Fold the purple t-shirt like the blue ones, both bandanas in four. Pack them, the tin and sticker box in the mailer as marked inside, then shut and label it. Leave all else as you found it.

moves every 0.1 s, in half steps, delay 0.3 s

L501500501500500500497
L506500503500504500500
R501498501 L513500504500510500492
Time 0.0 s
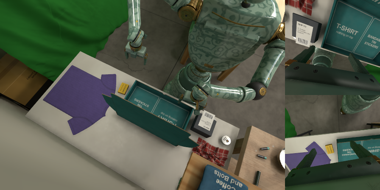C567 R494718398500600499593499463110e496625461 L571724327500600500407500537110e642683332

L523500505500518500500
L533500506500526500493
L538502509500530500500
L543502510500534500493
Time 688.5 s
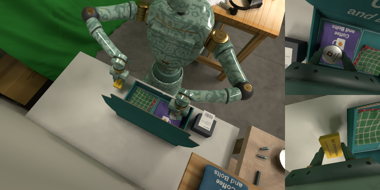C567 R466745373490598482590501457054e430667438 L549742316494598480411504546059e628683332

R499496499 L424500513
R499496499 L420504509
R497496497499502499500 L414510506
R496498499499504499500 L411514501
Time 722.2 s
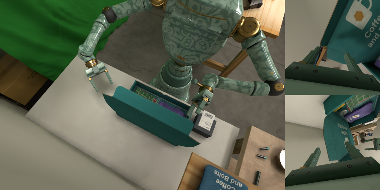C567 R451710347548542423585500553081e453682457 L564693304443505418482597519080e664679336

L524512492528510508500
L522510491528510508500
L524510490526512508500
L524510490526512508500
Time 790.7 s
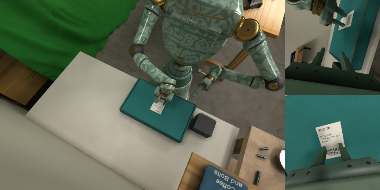C567 R535752342493599488411499546040e494701405 L580733345430529435514595527049e676688347

R504508507
R502506504
hold
hold
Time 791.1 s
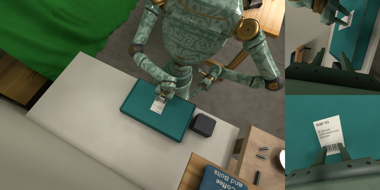C567 R536753345493599488411499546040e493703407 L580733345430529435514595527049e676688347

hold
R500502500
R500504500
R500508500
R500510500
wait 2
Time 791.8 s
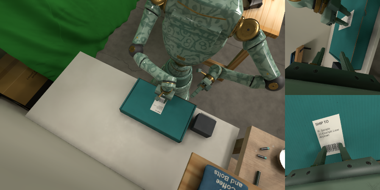C567 R536753345493599488411499546040e493703407 L580733345430529435514595527049e676688347

R500508500
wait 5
R500498500 L507496490500502500504
R500486500499500501505 L515492478500502500510
R499466501499498501500 L522490468501504501500
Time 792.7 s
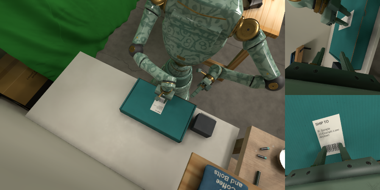C567 R536753345493599488411500546040e493703407 L580733345430529435514595527049e676688347

R499452504500498500508 L527486463501506501506
R493448504497502497500 L529484458501506501500
R483450506493506496508 L526482458501506501506
R471450511490506493500 L523480461501506501500
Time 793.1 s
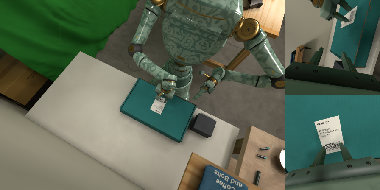C567 R536747345493599487411500545052e491700406 L584731338428529437515595527065e683680348

R461454515490506493509 L522480463501506501505
R452456518489506495500 L519482463501508501500
R447458521489508495508 L518482464500508503506
R447460521490508493500e453494546 L516480466500506503500
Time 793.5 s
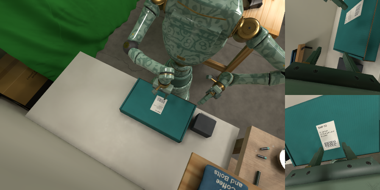C567 R531737347496598482413506548069e485697408 L589727330425529441515595528076e689672352

R448464520490506493507 L516480468501506501505
R448468520491506492500 L515480467501506501500
R448470520491508492507 L513480469501504501506
R448472520491508492500 L513480469499504501500
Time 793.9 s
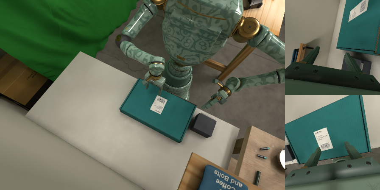C567 R520728351500596473416515552084e474695417 L593723322421528445515595528087e694666357

R447474518494508492506 L513480469499506501505
R447476518494508492500 L512480470501504501500
R451480517493506493503 L509482473501504501500
R459486514494504494500 L507486481
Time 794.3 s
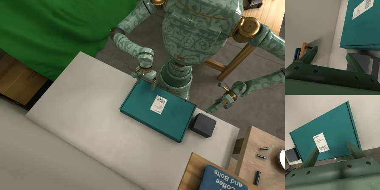C567 R508721356504594466420524556097e465693428 L596719315419527448515595527098e697662360

R472490509497504497500 L504490487500502500500
R487496505 L501496493
L501498499500500500503
hold
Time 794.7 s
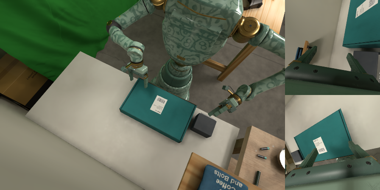C567 R497717359507592462424530558100e459690440 L598715310417527451515595528098e699660362

hold
hold
R500498500499500499500 L500500500
hold
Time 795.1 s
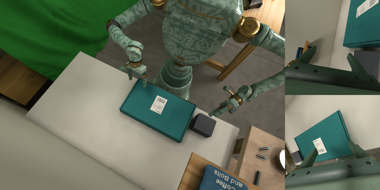C567 R497717359507592462424530558100e459690440 L598715309417527451515595528101e699660362

R499500501
hold
hold
hold
L500498503
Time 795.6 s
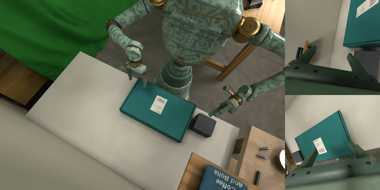C567 R497717359508592461425531558100e459690441 L598715309417527451515595528101e699660362

hold
hold
hold
hold
hold
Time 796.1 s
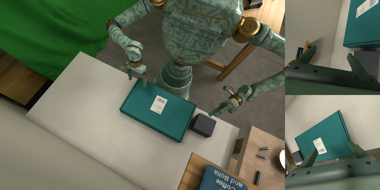C567 R497717359508592461425531558100e459690441 L598715309417527451515595528101e699660362

hold
hold
hold
hold
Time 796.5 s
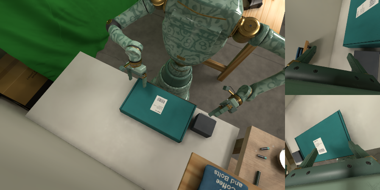C567 R497717359508592461425531558100e459690441 L598715309417527451515595528101e699660362

hold
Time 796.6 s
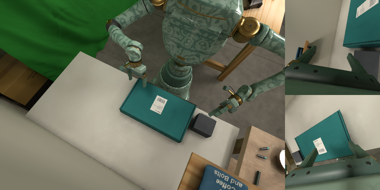C567 R497717359508592461425531558100e459690441 L598715309417527451515595528101e699660362

hold
hold
hold
hold
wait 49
done
